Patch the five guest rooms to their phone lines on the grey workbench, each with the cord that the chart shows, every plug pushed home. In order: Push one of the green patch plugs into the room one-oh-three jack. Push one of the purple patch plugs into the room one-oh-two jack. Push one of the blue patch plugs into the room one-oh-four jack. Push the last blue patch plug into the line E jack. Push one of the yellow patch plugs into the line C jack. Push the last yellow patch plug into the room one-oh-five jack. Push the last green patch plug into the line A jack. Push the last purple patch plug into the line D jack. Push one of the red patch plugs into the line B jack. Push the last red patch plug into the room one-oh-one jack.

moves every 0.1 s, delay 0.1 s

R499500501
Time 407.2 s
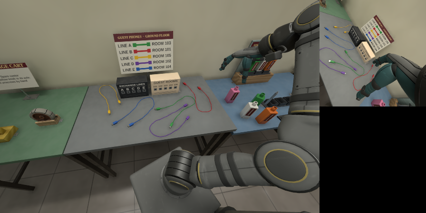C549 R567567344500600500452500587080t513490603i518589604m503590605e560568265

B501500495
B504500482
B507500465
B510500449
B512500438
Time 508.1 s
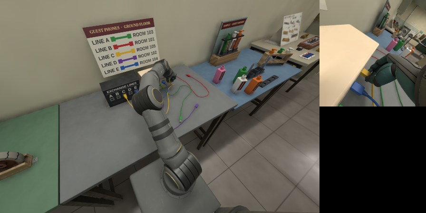C549 R518630421486596526588500548008t512527604i516549605m503546605e489574318

Rt500498500i501501500m500502500
Rt500499500i500502500m500503500
Rt500498499i500502499m501503500
Rt500495500i500508500m501511501
R500500501t500496500m501513501
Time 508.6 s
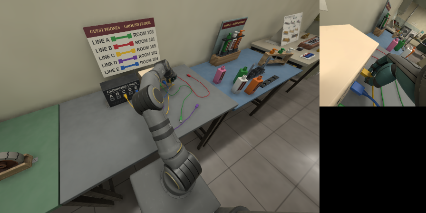C549 R519630420486596526587500549013t512524604i517552605m504547604e489574317

Rt500498500i500505500m500514501
R501498499t500499500m499505500
R504487492500497500500t501497500i500502500m499502500
R508476485500493500500
R510473479500486500500t500498500
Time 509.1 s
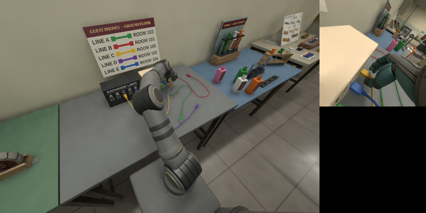C549 R520627418485595526586500551028t513519604i517559605m503560605e490571314

R511477477500480500500
R509485477499476500500
R508491478499474500500
R506496480500473500500
R505498481500473500500
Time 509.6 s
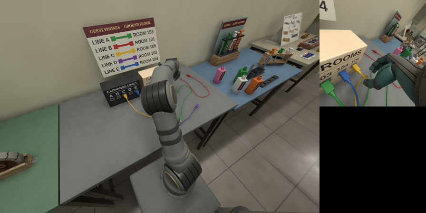C549 R523621410478596520567500574028t513519604i517560605m503560605e502559305

R505499481500473500500
R505499481500473500500
R505499482500473500500
R504499482500473500500
R504500482500473500500
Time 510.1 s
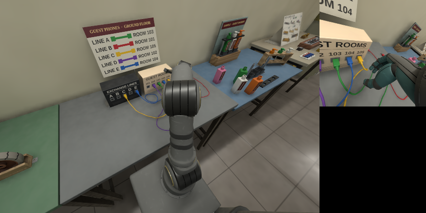C549 R524621403473596512540500592028t513519604i517560605m503560605e512554299

R504500482500472500500
R504500482500472500500
R504500483501472500500
R504500483501472500500
R504500482500473500500
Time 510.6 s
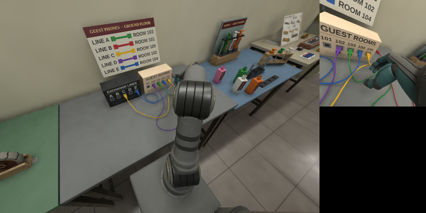C549 R525621394471596500500500600028t512519604i517560605m503560605e520553297

R504500482500473500500
R504500482500473500500
R504500482500473500500
R504501482500473500500
R503501482499473500500
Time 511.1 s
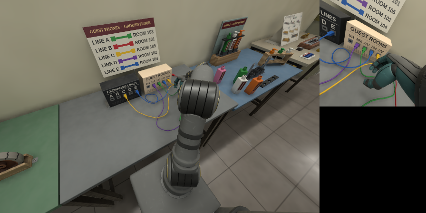C549 R527622387473596490465500594029t512519604i517560605m503560605e523554300

R503501482499473500500
R503501482499473500500
R504501482500473501500
R504501481500473501500
R504502481500473500500
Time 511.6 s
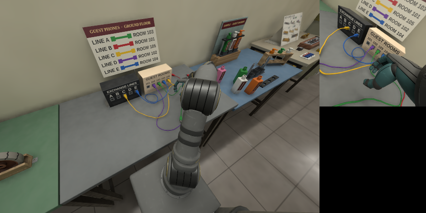C549 R528622379478596481433500575029t512519604i517560605m503560605e525556303

R503503480500473500500
R503504479499473500500
R504505478499473500500
R504507476499473500500
R505510474500473500500
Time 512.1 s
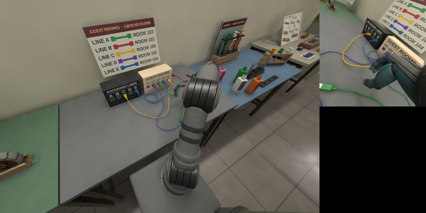C549 R530623371486596474413500549029t512519604i517560605m503560605e527558306

R505514472500474500500
R505519470500476500500
R505521470499480500500
R504517478499486500500
R502510487
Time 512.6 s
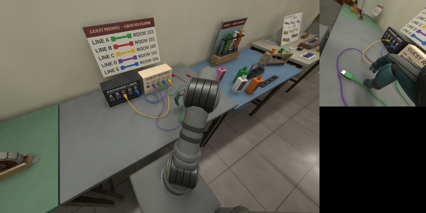C549 R532630359495596471401500517029t512519604i517560605m503560605e528558307

hold
hold
R500500500
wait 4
R499500501
hold
hold
R498509490t500501500m500499500
R497518480500501500500t501507499i500496499m500498499
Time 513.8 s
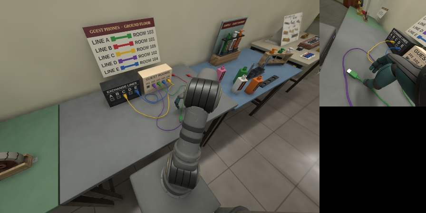C549 R532632358496595470401500514028t512519604i517560605m503560605e528558307

R496525476t500502500i500499500m500499500
R497527480t501507498i500495499m500497499e496498496
R498526488500501500500t500498501i500500501m500499501
R499523494t500503500i500498500m500499500
R499515498t500509498i500495499m500497499
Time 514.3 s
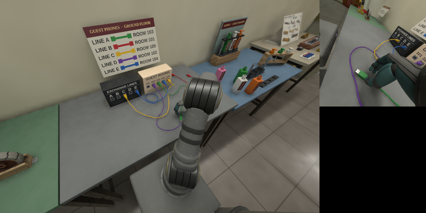C549 R531641351495595471401500515021t513523604i517557605m503558605e527558305

Rt500498500i500501500m500501500
hold
R500501500t499494502i500503501m500499501
Rm500497501
Rt500499500i500501500
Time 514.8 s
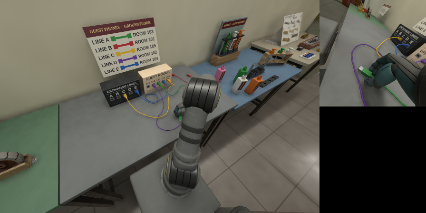C549 R531643351495596471401500516022t513521605i517557605m504556605e527558306

Rt500499500m500496501
Rm500496501
Rm500496500
Rm500495500
Rm500495500
hold
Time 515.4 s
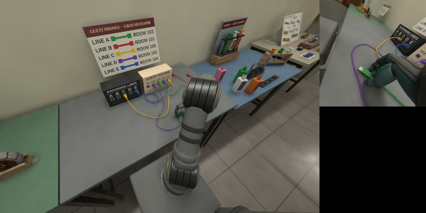C549 R531643351495596471401500516020t512521605i517558605m504548605e527558306

Rm500496501
Rm500496501
Rm500496501
Rt500505499i500498500m500501500
Rt501512498i500493499m500499499
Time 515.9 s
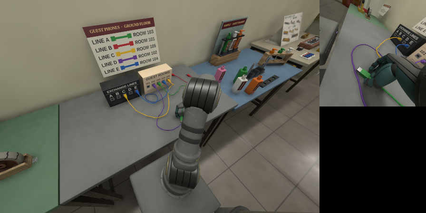C549 R531643351495596471401500516017t513521605i517558605m504543605e527558306

Rt502519495i500489498m500497498
Ri500490497m500496498
Rt500515495i500492497m500493497
Rm500492497
Ri500494498
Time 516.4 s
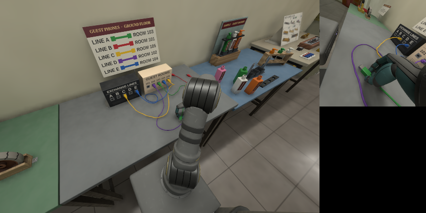C549 R531643351495596471401500516008t514527604i517551604m503544604e527558306

hold
hold
R496491501500503500500
R491479501500507500500
R483466502500512500500t498512496i500495498
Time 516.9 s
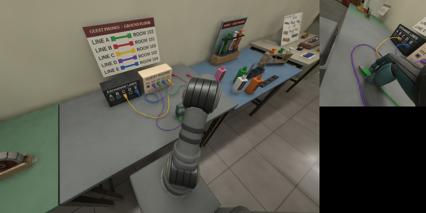C549 R530641351495596471402500518008t514527604i518551604m502544605e526557304

R476460502500517500500t498509497i500497499m501494496
R471462502500521500500
R467469502500524500500
R465478502500525501500m501494497
R463486503500526501500
